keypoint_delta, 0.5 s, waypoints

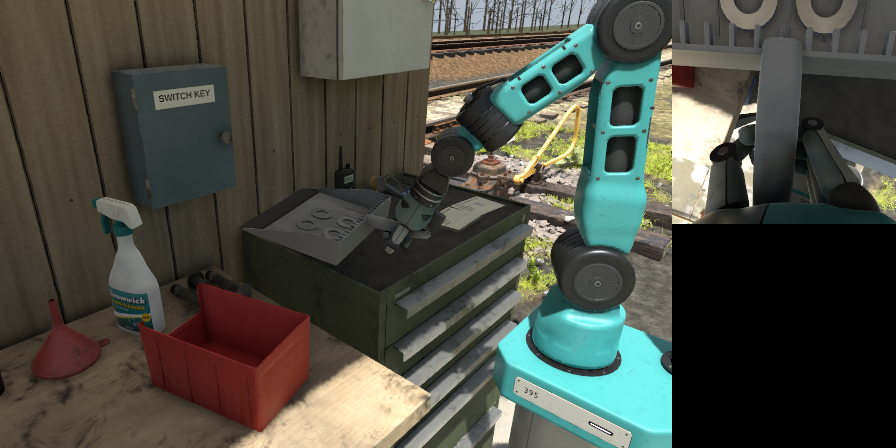R 104 423 862, -43 89 16, 34 -1 94, 0, tips 0 -14 114, 19 -23 85, 0 -18 82, -19 -18 82. Camera 585, 0 40 92, 100 0 0

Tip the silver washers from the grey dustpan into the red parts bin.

R468505427468480458453480460t500500499i500498496m500500500r500500500
